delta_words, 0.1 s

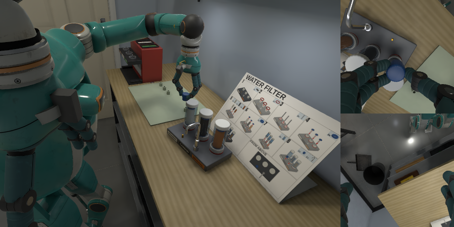R -132 221 163, 0 100 0, 4 0 100, 126, tips 0 -75 146, 12 74 147, -12 74 147. L 74 344 653, 0 100 -1, -85 0 53, 17, tips 0 17 145, 12 -17 147, -12 -16 146. Base. Camera 571, 3 56 83, 100 -5 0

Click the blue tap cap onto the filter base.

R right 0 L right 4 down 33 near 19 cw 11 close 15t500480491i500516494m500515494
